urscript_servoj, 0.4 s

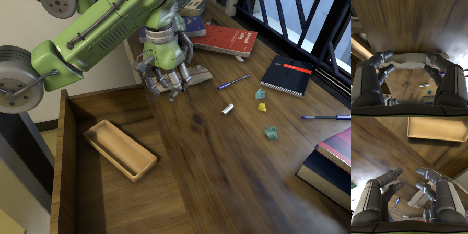R joints -7 -26 42 104 118 153 -4, 393 -152 891, 10 4 -99, -61 79 -2, 28, tips 19 -22 146, 18 22 147, -18 22 147, -18 -22 146. L joints -14 -14 52 70 60 -128 -114, 466 40 859, 2 -25 -97, 100 5 0, 71, tips 18 43 147, 18 -43 147, -18 -44 147, -18 44 147. Torso joints 734. Base. Camera 265 -617 1256, 22 69 -69, 95 -30 0
servoj([-0.1194, -0.4541, 0.7351, 1.8228, 2.0598, 2.6627, -0.0636]) # right
rq_move(199) # right
set_thumb([0.019, -0.022, 0.146]) # right
set_index([0.018, 0.022, 0.147]) # right
set_middle([-0.018, 0.022, 0.147]) # right
set_ring([-0.018, -0.022, 0.146]) # right
servoj([-0.2437, -0.2442, 0.9030, 1.2135, 1.0486, -2.2386, -1.9862]) # left
rq_move(112) # left
set_thumb([0.018, 0.043, 0.147]) # left
set_index([0.018, -0.043, 0.147]) # left
set_middle([-0.018, -0.044, 0.147]) # left
set_ring([-0.018, 0.044, 0.147]) # left
set_torso([0.734])
set_base([0.000, 0.000, 0.0000])

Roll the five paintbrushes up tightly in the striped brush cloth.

servoj([-0.0434, -0.4640, 0.8867, 1.6385, 1.8896, 2.8221, 0.0202]) # right
rq_move(198) # right
set_thumb([0.018, -0.022, 0.147]) # right
set_index([0.018, 0.022, 0.146]) # right
servoj([-0.2765, -0.2139, 0.8192, 1.2322, 1.0017, -2.1825, -1.9994]) # left
rq_move(111) # left
set_thumb([0.018, 0.044, 0.147]) # left
set_index([0.018, -0.044, 0.147]) # left
set_torso([0.738])
set_base([0.000, 0.000, 0.0001])
